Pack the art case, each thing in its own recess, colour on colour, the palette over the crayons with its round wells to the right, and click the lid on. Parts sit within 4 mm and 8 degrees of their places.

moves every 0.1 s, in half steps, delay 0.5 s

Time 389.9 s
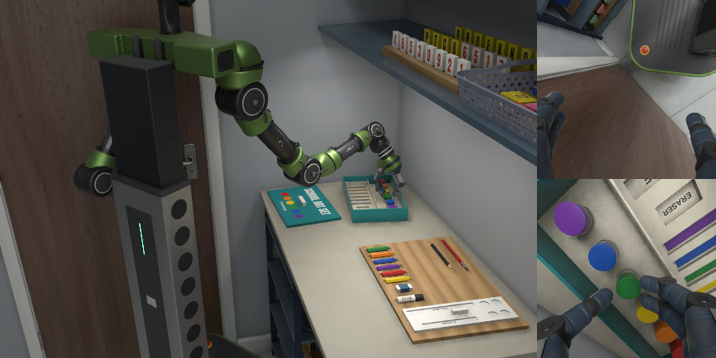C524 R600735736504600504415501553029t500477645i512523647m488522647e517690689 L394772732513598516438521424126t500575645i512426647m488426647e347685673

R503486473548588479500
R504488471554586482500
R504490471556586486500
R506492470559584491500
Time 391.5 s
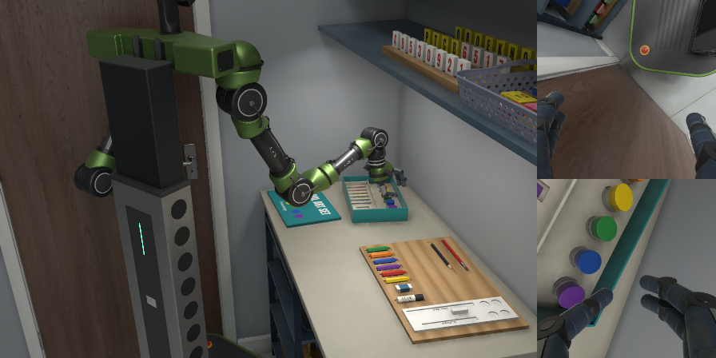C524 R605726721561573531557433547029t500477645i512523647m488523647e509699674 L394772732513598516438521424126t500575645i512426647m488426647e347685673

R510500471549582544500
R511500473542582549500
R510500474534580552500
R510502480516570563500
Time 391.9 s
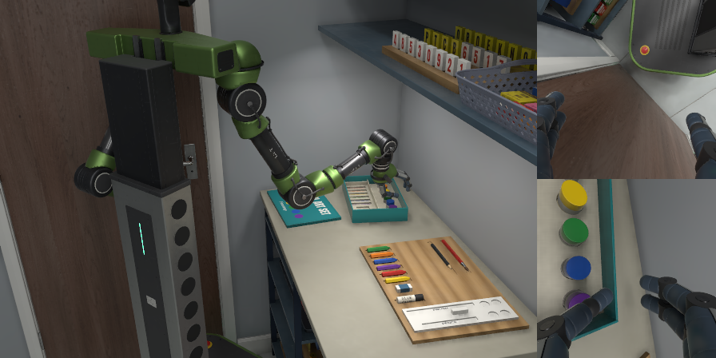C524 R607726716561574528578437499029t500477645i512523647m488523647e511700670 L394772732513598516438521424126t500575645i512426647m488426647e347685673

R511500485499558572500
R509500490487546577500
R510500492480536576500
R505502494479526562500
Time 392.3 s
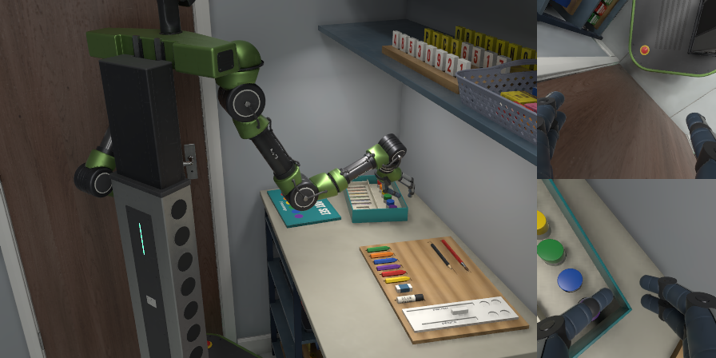C524 R609727712554581523578462451029t500477645i512523647m488523647e513699666 L394772732513598516438521425126t500575645i512426647m488426647e347685673

R504504496481516548500
R498504496487508529500
hold
hold
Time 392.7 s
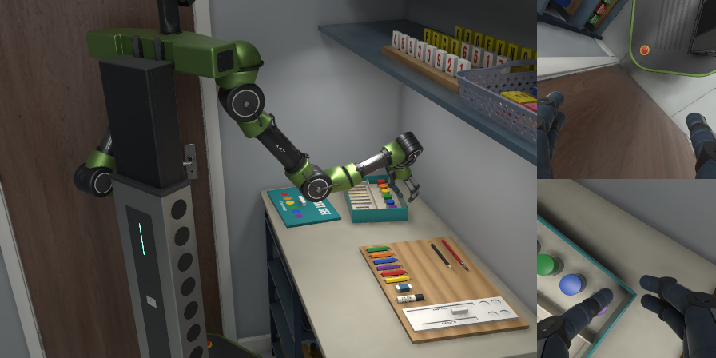C524 R610728709526596511568490427029t500477645i512523647m488523647e524692668 L394772732513598516438521425126t500575645i512426647m488426647e347685673

hold
hold
hold
B500500497
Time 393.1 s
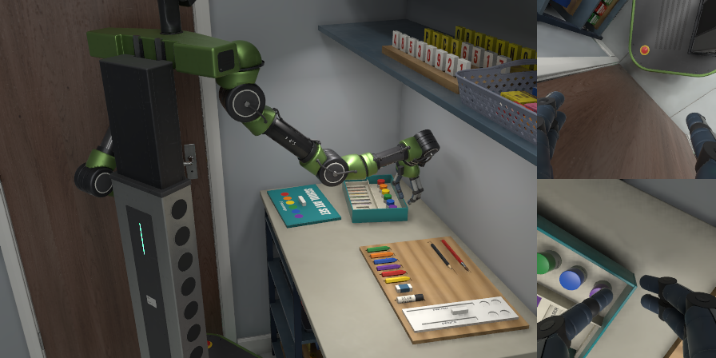C524 R611729708502600500562499422029t500477645i512523647m488523647e537681671 L394772732513598516438521425126t500575645i512426647m488426647e347685673

B498501487
B496502472
B493503456
B492504444
B490505434
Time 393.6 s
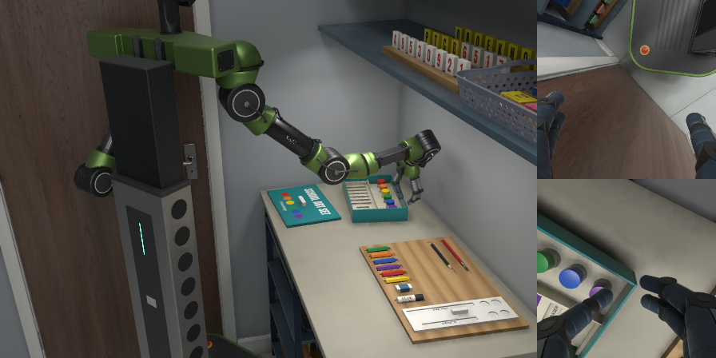C524 R611729708500600500562500422029t500477645i512523647m488523647e538680671 L394772732513598516438521425126t500575645i512426647m488426647e347685673

B490506427
B489506423
B490507423
B490506426
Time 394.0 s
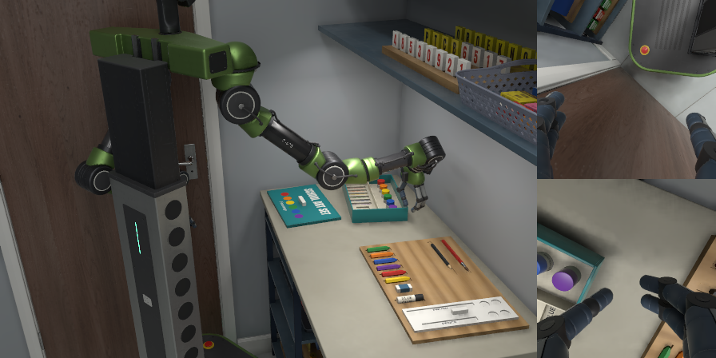C524 R611729690500600499555499416029t500477645i512523647m488523647e536680662 L398772733515598515431521430126t500575645i512426647m488426647e345685677

B491506433
B491504442
B493503454
B496502468
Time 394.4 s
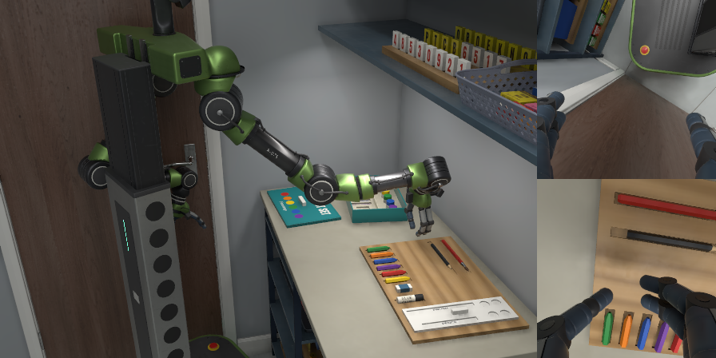C524 R606729647500600500536500407029t500477645i512523647m488523647e528680637 L406772734518598512418521446126t500575645i512426647m488426647e344685690

B498501484
hold
hold
hold
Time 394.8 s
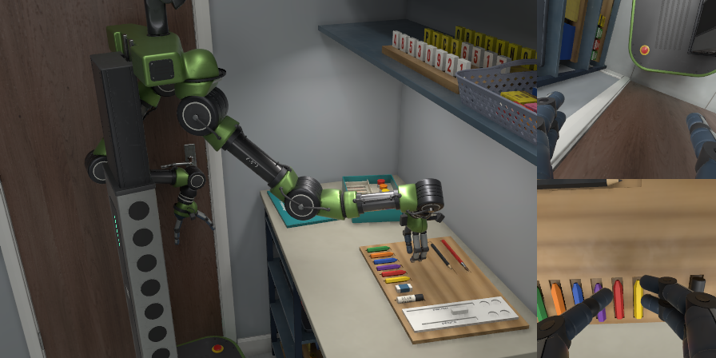C524 R594729612500600500518500402029t500477645i512523647m488523647e514680615 L413772734519598508410521462126t500575645i512426647m488426647e344685702

hold
hold
R495498487499500496500
R492498470498500491500
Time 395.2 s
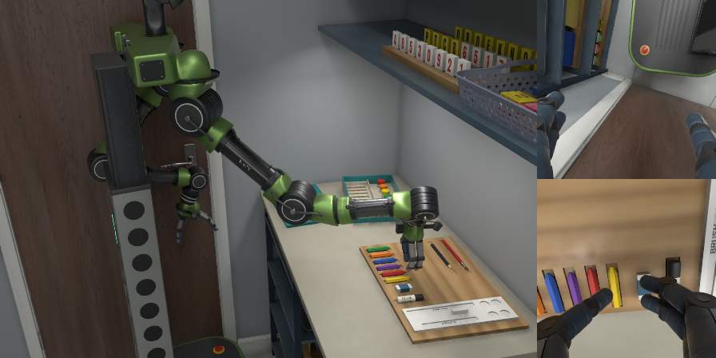C524 R590729604500600500514500401029t500477645i512523647m488523647e509680608 L415772733520598507408521466126t500575645i512426647m488426647e345685706

R489498447497500485500
R486498432496498479500
R484502421494498478500
R484510419495498483500
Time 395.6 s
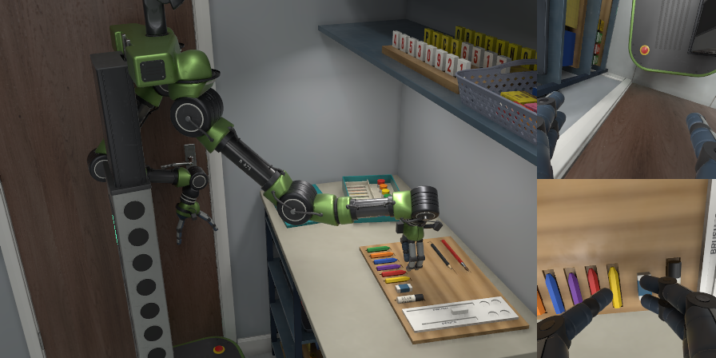C524 R590729604500600500514500401029t500477645i512523647m488523647e510680608 L415772733520598507408521466126t500575645i512426647m488426647e345685706

R490514439497498493500
R494514462500500502500
R497510483501500506500
R497504495
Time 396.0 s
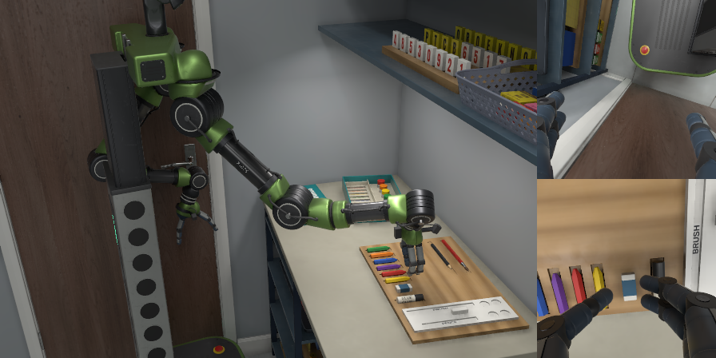C524 R589729596508600498515497401029t500477645i512523647m488523647e506682606 L415772733520598507408521466126t500575645i512426647m488426647e345685706

hold
hold
hold
hold
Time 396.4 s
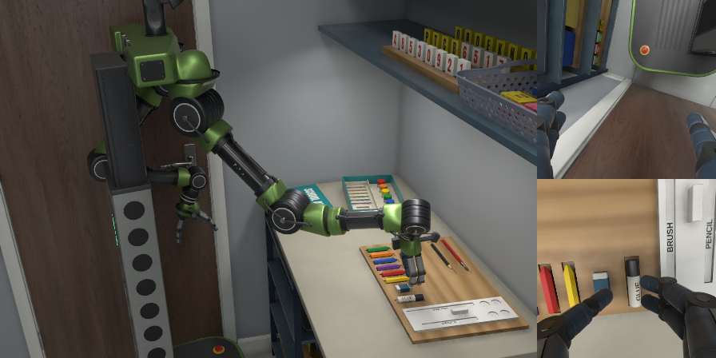C524 R588732587512599497515495401029t500477645i512523647m488523647e504683602 L415772733520598507408521466126t500575645i512426647m488426647e345685706

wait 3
R495504495501502504500t500501500i500499500m500499500
R494512491502504511500t500504499i500496499m500496499
R493532484505504515500t500501500i500498500m500499500
R493550484505506517500t500505499i500496499m500496499
R495556487503504513500t500499501i500501501m500501501
R495554493
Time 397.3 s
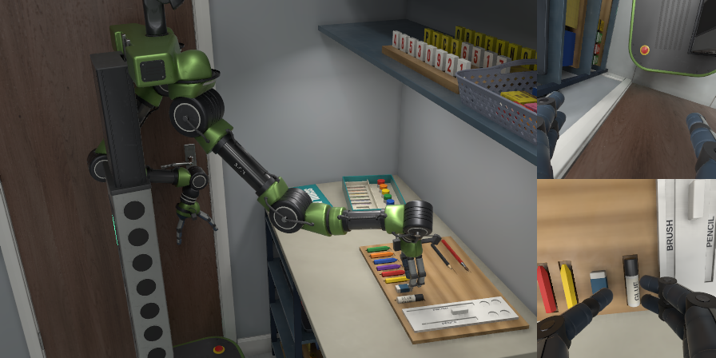C524 R588732586510599497515496401029t500477645i512523647m488523647e505682602 L415772733520598507408521466126t500575645i512426647m488426647e345685706

R496540497
R496528499
hold
hold
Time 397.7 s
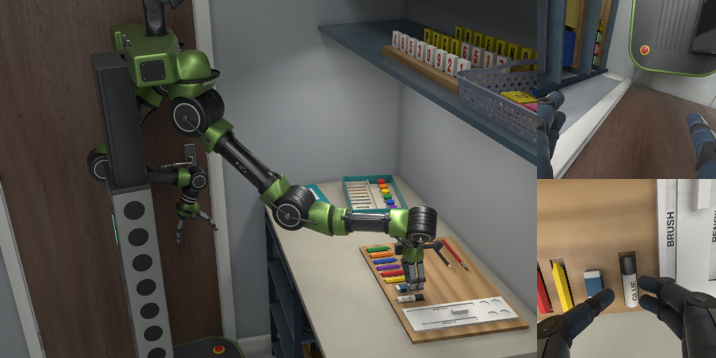C524 R587736585504600499513499401024t500479645i512520646m488520646e508679600 L415772733520598507408521466126t500575645i512426647m488426647e345685706

hold
hold
R498500502
Ri500500499
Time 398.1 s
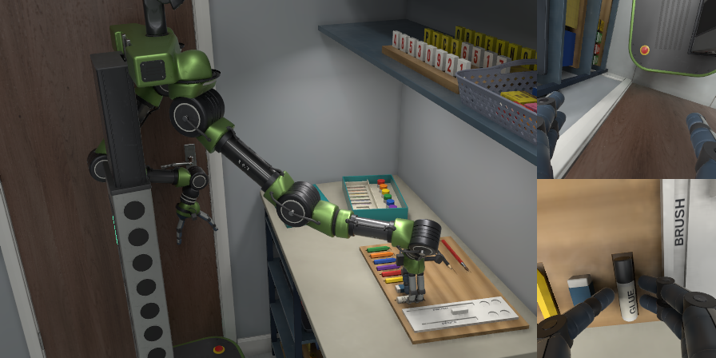C524 R587744584500600500512500401026t500478645i512521647m488521647e510676598 L415772733520598507408521466126t500575645i512426647m488426647e345685706

Rt500504500i500495500m500495500
Rt500505500m500494500
Rt500505500i500495500
Rt500505500i500494500m500494500
Rt500503500i500494500m500494500
R498500502t500502499i500499499m500498499
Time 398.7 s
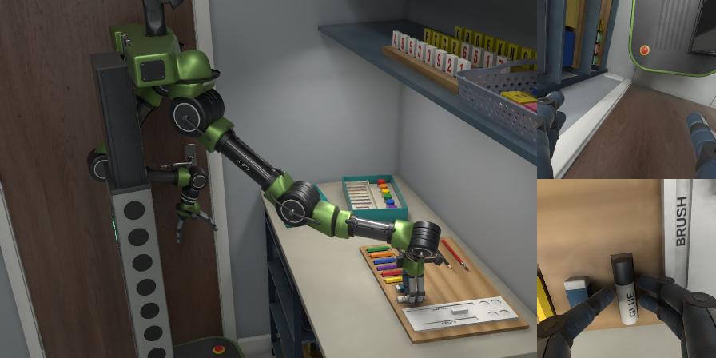C524 R587744583500600500512500401026t500478645i512521647m488521647e510676598 L415772733520598507408521466126t500575645i512426647m488426647e345685706

Rt500505498i500497498m500496498
Rt500509496i500495497m500494497
R498496502t500510496i500494497
R498478502499500494500i500494498m500494498
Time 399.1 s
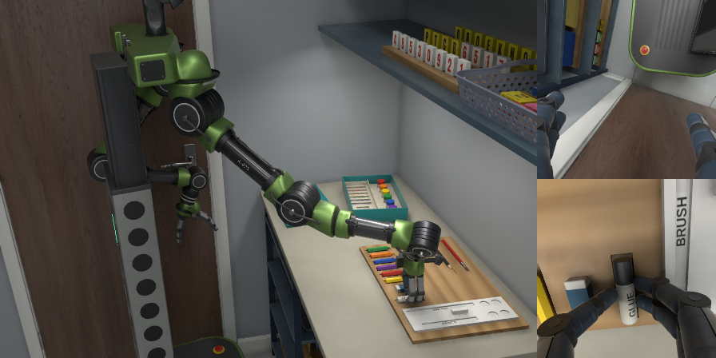C524 R587744584500600500512500401016t500482646i512516647m488516647e510675598 L415772733520598507408521466126t500575645i512426647m488426647e345685706

R496454507497500487500t500508497
R494424529494500478500
R487406563492502472500m500493498
R480412604493502476500
R476432642
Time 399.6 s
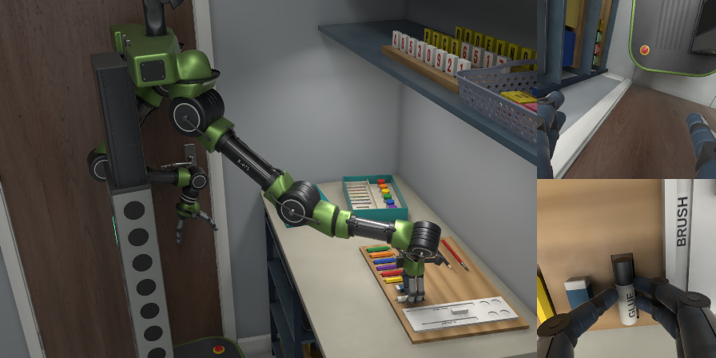C524 R587745584500600500512500401015t500483645i512515646m488515647e510676598 L415772733520598507408521466126t500575645i512426647m488426647e345685706

R477458667497502493500
R479478679500504502500
R478490683498506508500
R478496683498506512500
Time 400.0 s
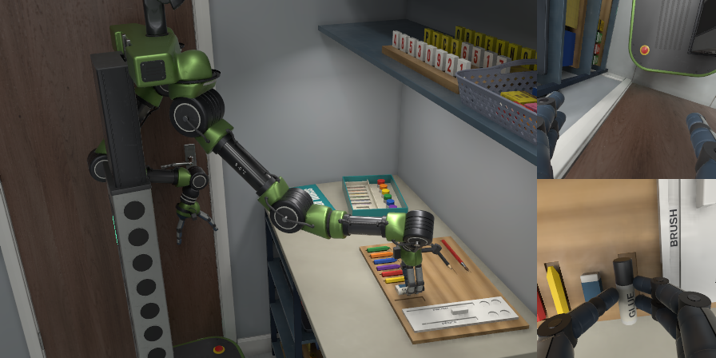C524 R587736586509600497512496401015t500484645i512515646m488515647e504683602 L415772733520598507408521466126t500575645i512426647m488426647e345685706

R478498683495506513500
R478498683495506515500
R477498685493506513500
R479496686491504512500
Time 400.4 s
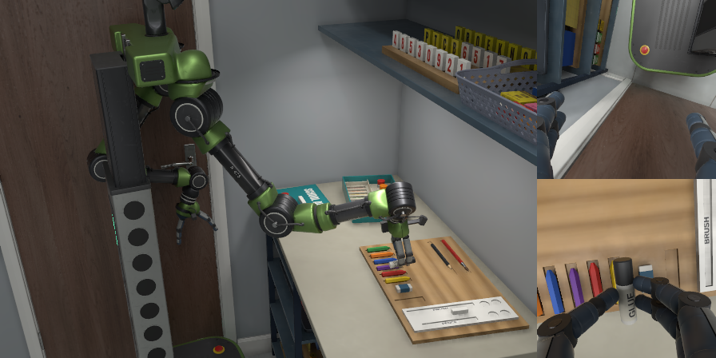C524 R585728609515599495510493401015t500484645i512515646m488515647e496692613 L415772733520598507408521466126t500575645i512426647m488426647e345685706

R477498685490504508500
R478498683491504506500
R478498683491506504500
R478498683491506502500
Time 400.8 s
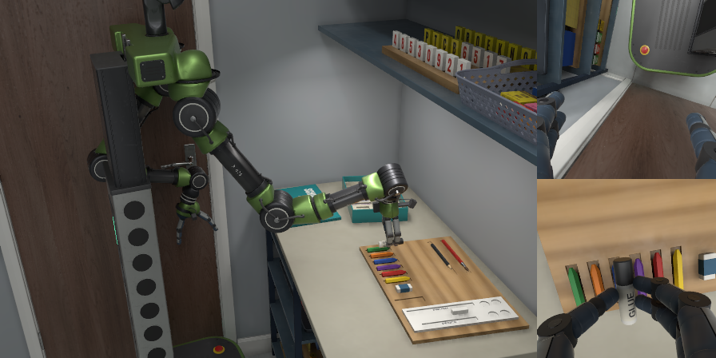C524 R582728636508599492507491401015t500484645i512515646m488515647e495694625 L415772733520598507408521466126t500575645i512426647m488426647e345685706

R478498683492504500500
R476498681494504499500
R478500673494502499500
R480506655496502499500
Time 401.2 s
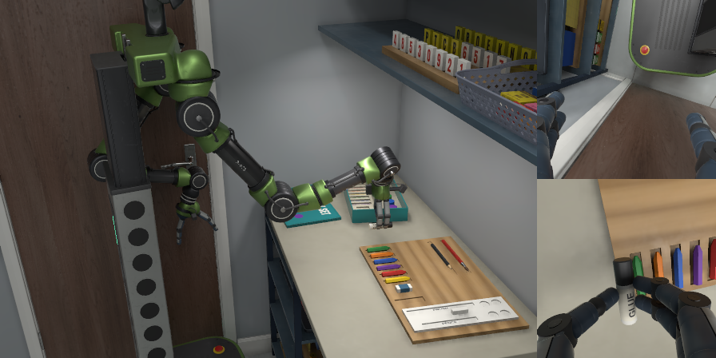C524 R579728664502599486506486401015t500484645i512515646m488515647e497692637 L415772733520598507408521466126t500575645i512426647m488426647e345685706

R483512621
R488518585
R492514547
hold
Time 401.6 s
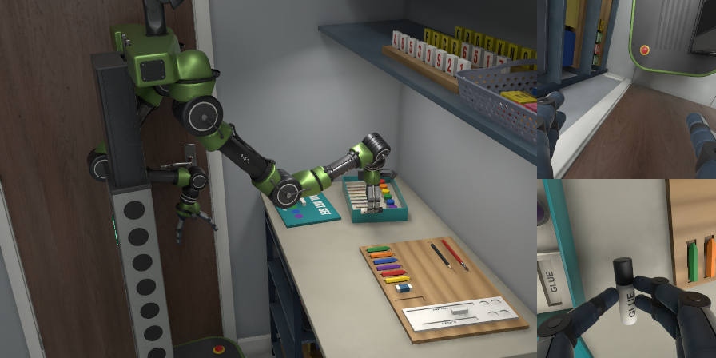C524 R576728692501598481503481402015t500484645i512515646m488515647e499687651 L415772733520598507408521466126t500575645i512426647m488426647e345685706

hold
R498500502
hold
hold
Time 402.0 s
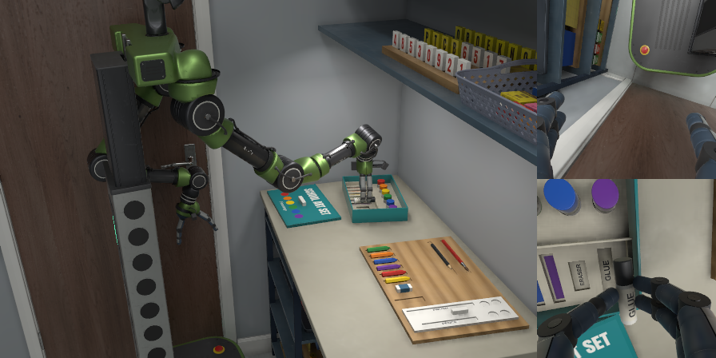C524 R573729713500598479502479402015t500484645i512515646m488515647e501680662 L415772734520598507408521466126t500575645i512426647m488426647e345685706

hold
hold
R499498496
hold
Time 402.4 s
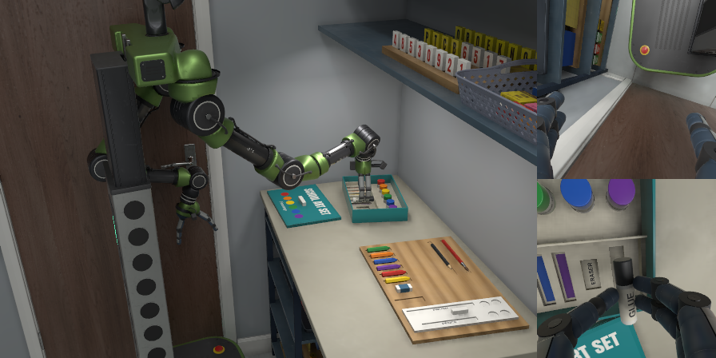C524 R573730716501598480502480402015t500484645i512515646m488515647e501679663 L415772733520598507408521466126t500575645i512426647m488426647e345685706

R501500496
hold
hold
R498498498
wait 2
R502510498498502500500
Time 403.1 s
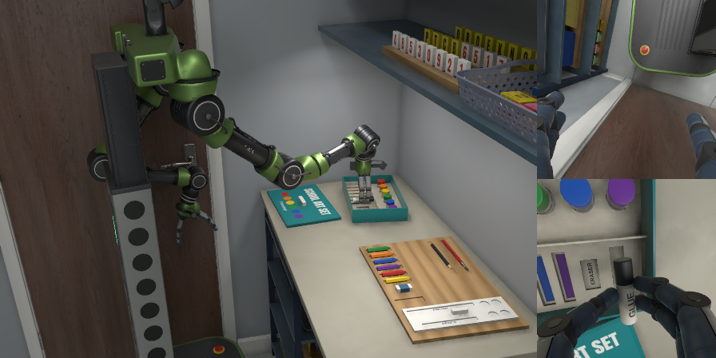C524 R573731716501598480502480402015t500484645i512515646m488515647e501679663 L415772733520598507408521466126t500575645i512426647m488426647e345685706

R506524499498504500500
R508542500
R506550499
R502548498
R500542498
R498530500
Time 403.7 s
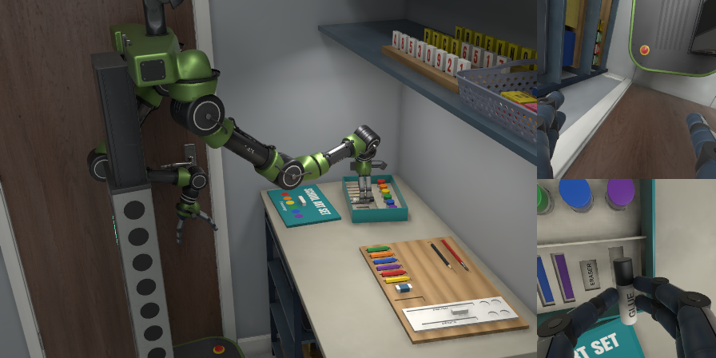C524 R573731716501598480502480402015t500484645i512515646m488515647e501679663 L415772733520598507408521466126t500575645i512426647m488426647e345685706

R498522500
hold
hold
hold
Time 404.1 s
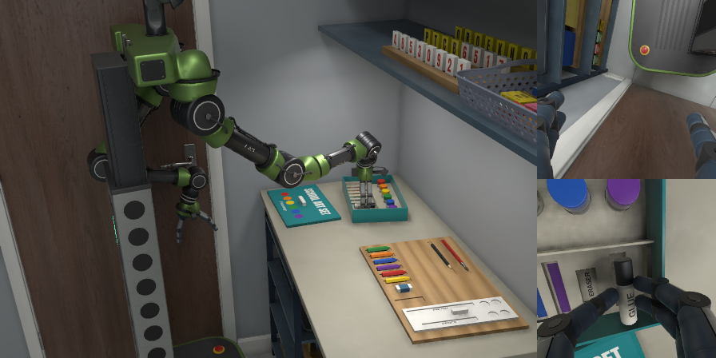C524 R575738716500598479500479402015t500484645i512515646m488515647e502678664 L415772733520598507408521466126t500575645i512426647m488426647e345685706

hold
Rt500506499i500495499m500494498
Rt500502499i500498499m500498499
Rt500499500i500501500m500501500
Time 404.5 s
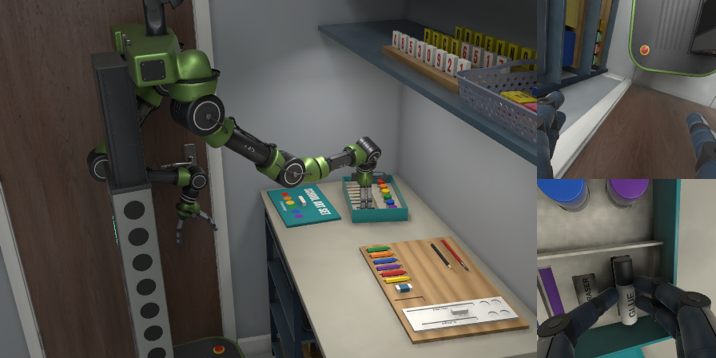C524 R575742716500598479500479402015t500484645i512515646m488515647e502678664 L415772733520598507408521466126t500575645i512426647m488426647e345685706

Rt500498500i500502500m500502500
hold
hold
R500496498
R500478500t500498500
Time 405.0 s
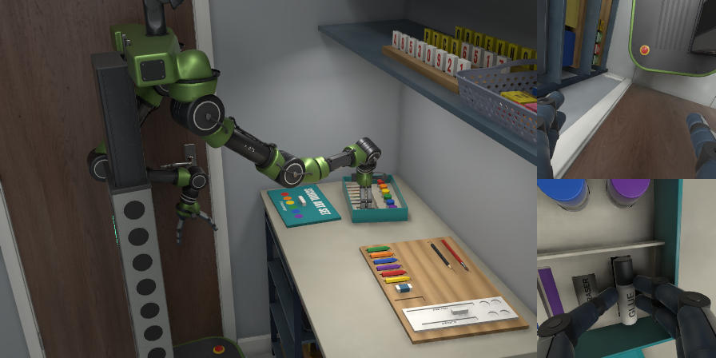C524 R575742716500598479500479402015t500483645i512515647m488515647e502678664 L415772733520598507408521466126t500575645i512426647m488426647e345685706

R499454496
R502426472t500499500i500501500m500502500
R503410435502500498500m500501500
R509420388504498499500m500501500
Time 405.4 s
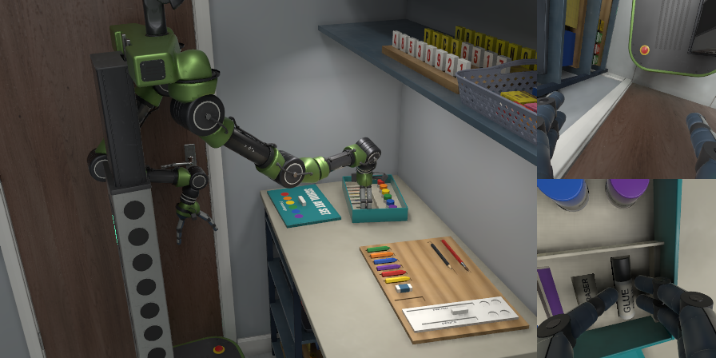C524 R575742716500598479500479402018t500482645i512517647m488517647e502678664 L415772733520598507408521466126t500575645i512426647m488426647e345685706

R511442349505498497500
R513468323507496497500
R513486313507496497500
R513494311507494497500
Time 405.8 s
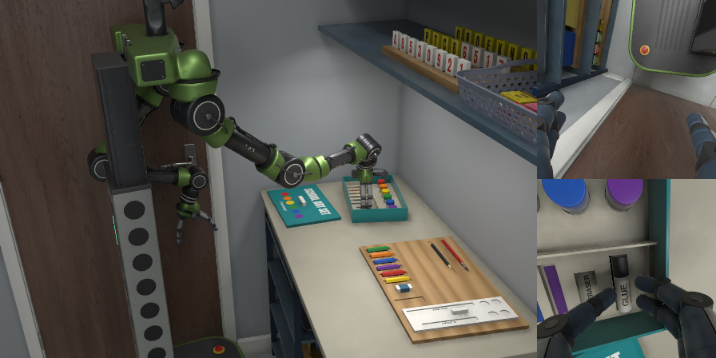C524 R575737715501598479500479402020t500481645i512517647m488517647e502678663 L415772733520598507408521466126t500575645i512426647m488426647e345685706

R513498311507494495500
R513498311509494496500
R513498311509494494500
R513498311509494494500
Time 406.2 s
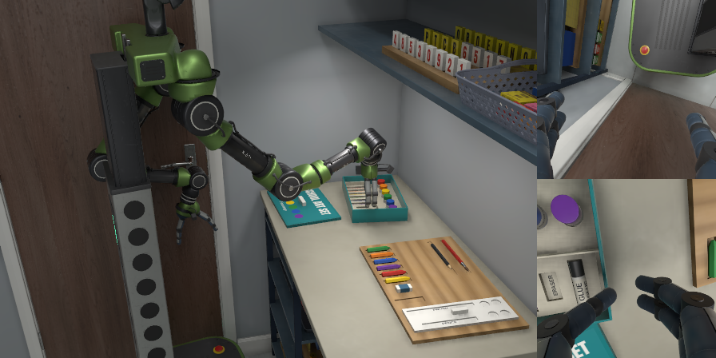C524 R577727697502598482501482402020t500481645i512518647m488518647e499686653 L415772733520598507408521466126t500575645i512426647m488426647e345685706

R513498311508492491500
R513500311508492491500
R513498311508492489500
R513500311506494489500
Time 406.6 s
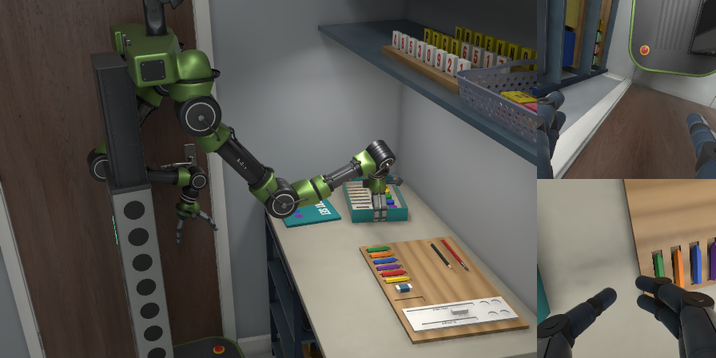C524 R579727668505599486504486401021t500481645i512518647m488518647e496692639 L415772733520598507408521466126t500575645i512426647m488426647e345685706

R513502313506494491500
R511510322504496493500
R511518341503496496500
R508526385502498502500
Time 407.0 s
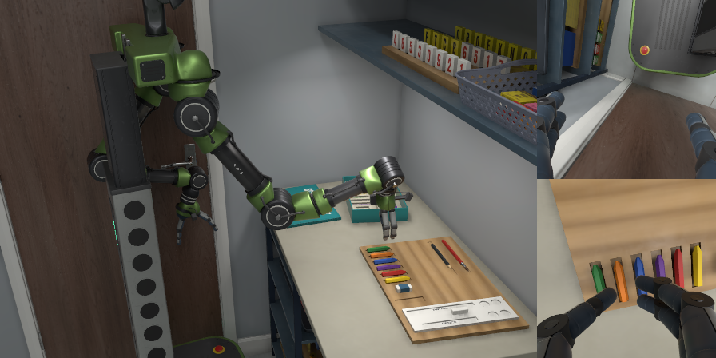C524 R581727639509599492507491401021t500481645i512518647m488518647e495694626 L415772733520598507408521466126t500575645i512426647m488426647e345685706

R505528429502498509500
R501520467502500509500
R499512487501500506500
hold
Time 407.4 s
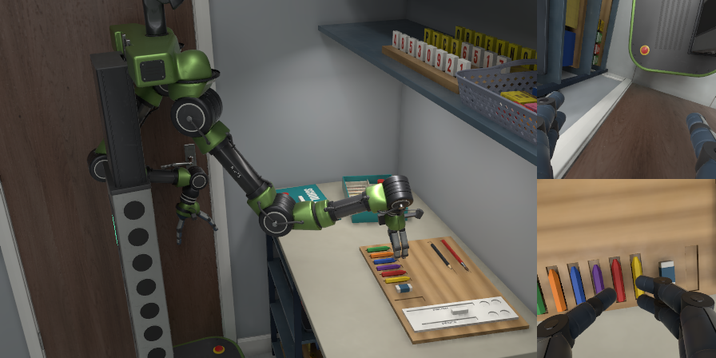C524 R584727611514599496510495401021t500481645i512518647m488518647e496692614 L415772733520598507408521466126t500575645i512426647m488426647e345685706

hold
hold
hold
hold
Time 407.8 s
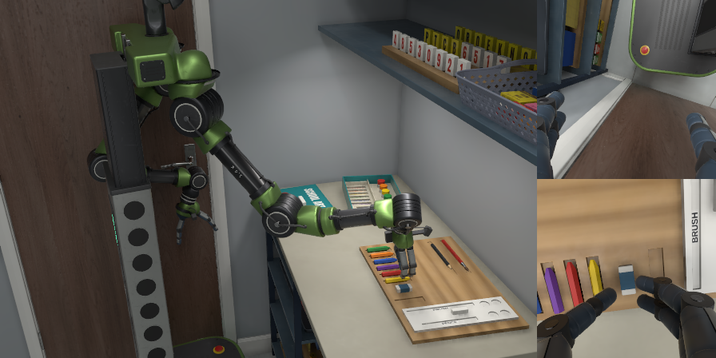C524 R585732596512599498511497401021t500481645i512518647m488518647e500688607 L415772733520598507408521466126t500575645i512426647m488426647e345685706

hold
R497496505
hold
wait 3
R498502502501498504500t500495501i500505500m500504500
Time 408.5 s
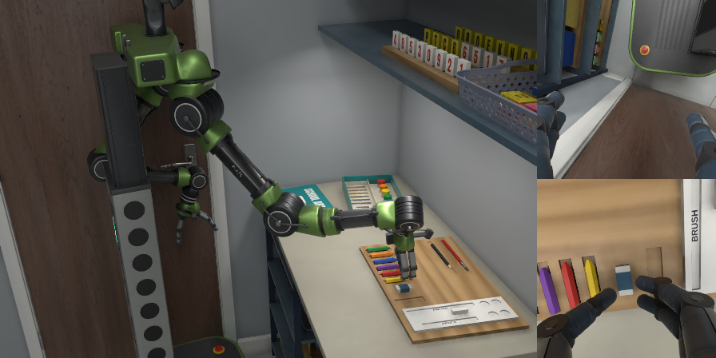C524 R585732596511599498511497401021t500481645i512518647m488518647e500688606 L415772733520598507408521466126t500575645i512426647m488426647e345685706

R498508502502498509500m500505500
R500520500503494515500t500496500
R502534500502494519500
R502544500503494517500
R498550502
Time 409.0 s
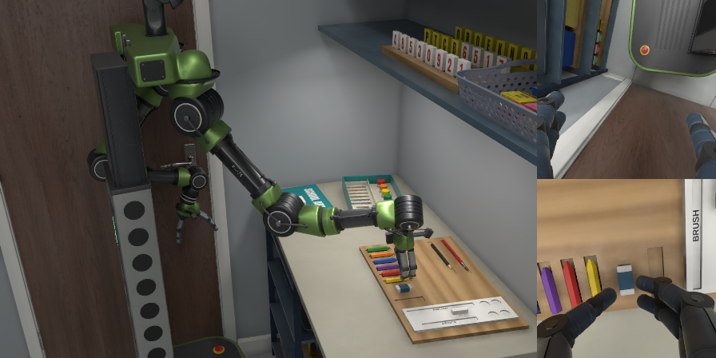C524 R585732596511599498511497401021t500481645i512518647m488518647e500688607 L415772733520598507408521466126t500575645i512426647m488426647e345685706

R498544502
R496534501
R498520502
hold
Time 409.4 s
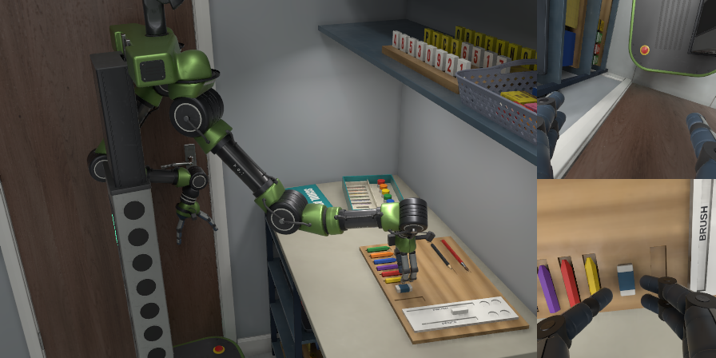C524 R585735596504600499514499401030t500476645i512523647m488523647e503685606 L415772733520598507408521466126t500575645i512426647m488426647e345685706

hold
hold
hold
Rt500504500i500495500m500495500
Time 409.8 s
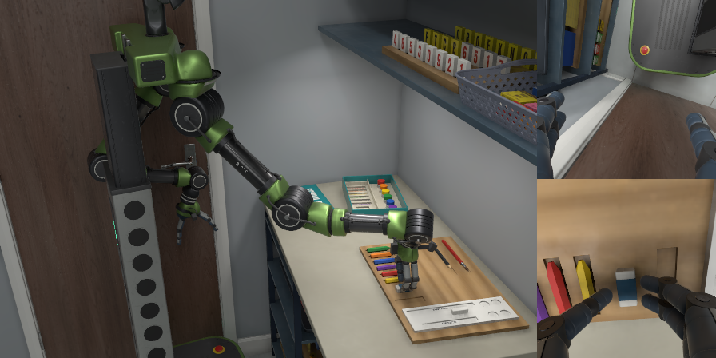C524 R585742596499600500515500401030t500476645i512523647m488523647e506682605 L415772733520598507408521466126t500575645i512426647m488426647e345685706

Rm500494500
Rt500504500i500495500
Rt500504500i500495500m500494500
Rt500504500i500495500m500494500
Rt500499500i500494500m500497500
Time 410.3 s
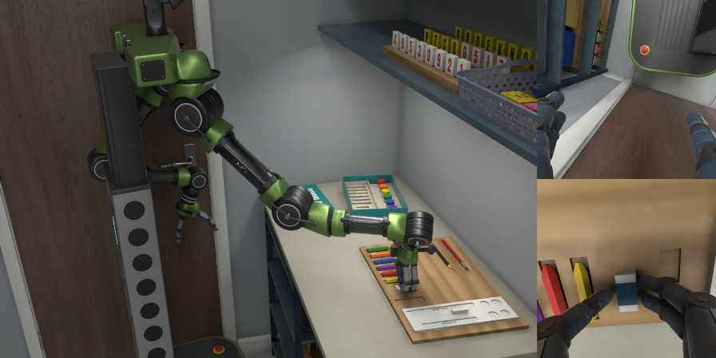C524 R585744596500600500515500401030t500476645i512523647m488523647e506682605 L415772733520598507408521466126t500575645i512426647m488426647e345685706

Rt500503499i500497499m500497499
Rt500508497i500495497m500494497
R498496502498500498500t500513495i500494496m500492496
R496478501497500493500i500493497
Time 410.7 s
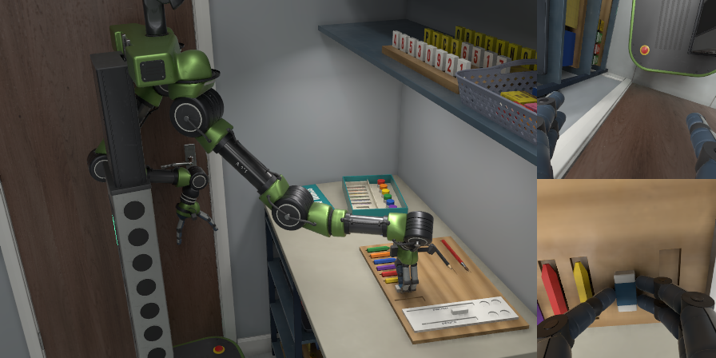C524 R585744596500600500515500401021t500480645i512518647m488518647e506682605 L415772733520598507408521466126t500575645i512426647m488426647e345685706

R494456507497500487500t500511496m500492497
R492428529497500477500t500510497i500492498
R490414557498500471500m500491497
R487420599499502475500
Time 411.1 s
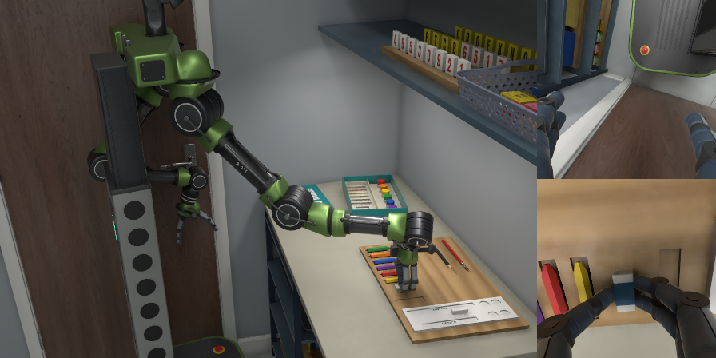C524 R585744596500600500515500401019t500480645i512516647m488516647e506682605 L415772733520598507408521466126t500575645i512426647m488426647e345685706

R484438636501504486500
R482462662505504497500
R482478674505504503500
R483490678506504509500
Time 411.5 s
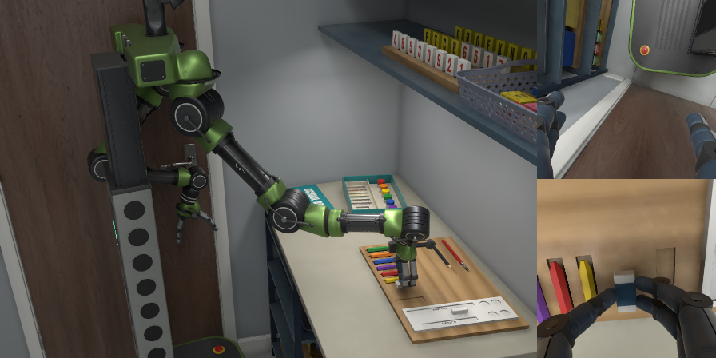C524 R585739597505600499515498401017t500482644i512516646m488516647e503686606 L415772733520598507408521466126t500575645i512426647m488426647e345685706

R482496680505506513500
R484496681503508515500
R484498681503508517500
R484498681501508515500
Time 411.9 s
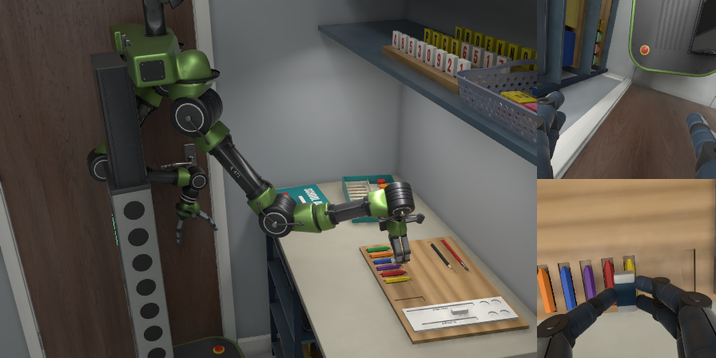C524 R584729614515599498513496401017t500482645i512516647m488516647e496693615 L415772733520598507408521466126t500575645i512426647m488426647e345685706

R482498680501506513500
R480498682500506508500
R482496680501506506500
R482498680500508502500
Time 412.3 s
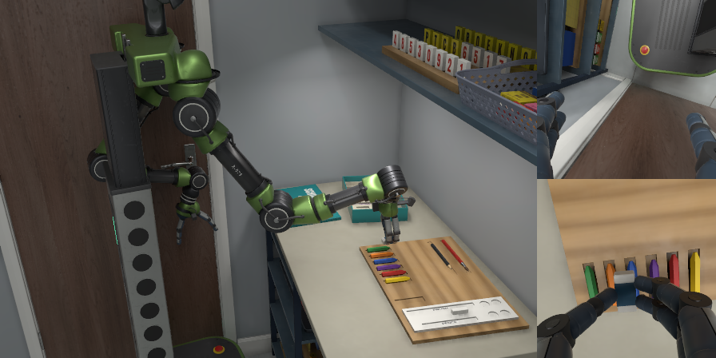C524 R582728641509600500511499401017t500482645i512516647m488516647e495694625 L415772733520598507408521466126t500575645i512426647m488426647e345685706

R482498680500508502500
R480498680
R481500678502506500500
R483502668
